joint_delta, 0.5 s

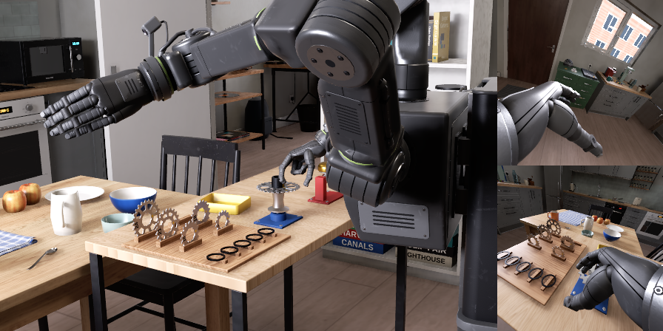R joints 97 106 -107 115 106 -38 14, 415 -402 124, 7 51 -86, 100 -9 2, 52, tips 13 7 104, 20 71 105, 5 72 105, -8 34 55, -18 33 50. L joints 18 133 1 133 63 -71 169, 450 405 424, 89 4 -45, 4 -100 0, 81, tips 13 10 103, 18 -89 104, 3 -89 105, -11 -90 102, -24 -88 86. Torso joints 693. Base. Camera -186 1182 567, 41 -88 -23, -91 -41 -3

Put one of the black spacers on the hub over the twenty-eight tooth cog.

R430312489520249521464499t500500500i500500500m500500500r500500500l501500499 L500500500500500500499500 B500500500
